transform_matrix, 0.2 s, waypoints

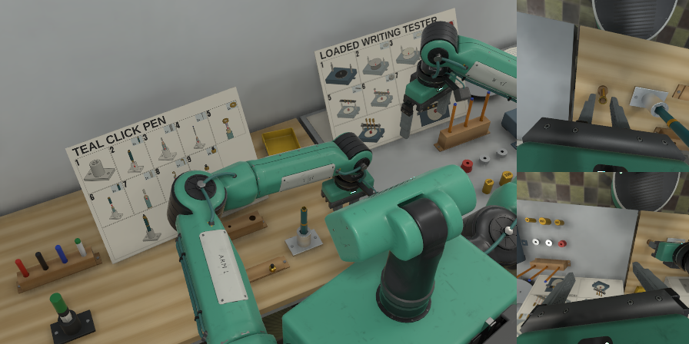R 389 -452 1070, 0 0 -100, 0 100 0, 110. L 411 -246 876, 0 0 -100, 25 97 0, 28. Camera -212 424 2035, 55 -38 -74, -61 -79 -5
right matrix: -1.000 0.001 -0.002 0.389 0.001 1.000 0.001 -0.452 0.002 0.001 -1.000 1.070; gripper: 0.110
left matrix: -0.969 0.248 0.004 0.411 0.248 0.969 0.002 -0.246 -0.004 0.003 -1.000 0.876; gripper: 0.028

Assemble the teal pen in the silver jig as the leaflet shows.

right matrix: -1.000 0.000 -0.001 0.389 0.000 1.000 0.000 -0.452 0.001 0.000 -1.000 1.070
left matrix: -0.971 0.240 0.003 0.411 0.240 0.971 0.003 -0.246 -0.002 0.004 -1.000 0.876; gripper: 0.000
